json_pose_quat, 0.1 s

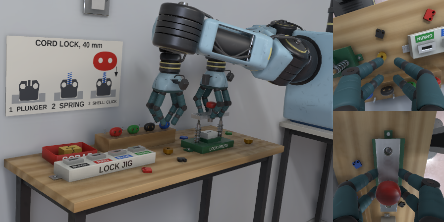R 377 88 112, 0 0 -100, -100 0 0, 29, tips 19 -23 130, 19 22 131, -19 22 131, -19 -23 131. L 389 278 107, 0 0 -100, 26 96 0, 18, tips 18 17 131, 19 -17 131, -19 -17 131, -19 17 131. Base. Camera -417 1114 360, 68 -71 -19, -71 -70 9
{"right": {"position": [0.377, 0.088, 0.112], "rotation": [0.001, 0.707, -0.707, 0.000], "gripper": 0.029, "thumb": [0.019, -0.023, 0.130], "index": [0.019, 0.022, 0.131], "middle": [-0.019, 0.022, 0.131], "ring": [-0.019, -0.023, 0.131]}, "left": {"position": [0.389, 0.278, 0.107], "rotation": [0.001, -0.132, -0.991, 0.002], "gripper": 0.018, "thumb": [0.018, 0.017, 0.131], "index": [0.019, -0.017, 0.131], "middle": [-0.019, -0.017, 0.131], "ring": [-0.019, 0.017, 0.131]}, "base": [0.000, 0.000, 0.000]}

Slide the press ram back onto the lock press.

{"right": {"position": [0.376, 0.088, 0.104], "gripper": 0.014, "thumb": [0.019, -0.001, 0.122], "index": [0.019, -0.016, 0.109], "middle": [-0.019, -0.016, 0.109], "ring": [-0.019, 0.014, 0.112]}, "left": {"thumb": [0.018, 0.017, 0.132]}}
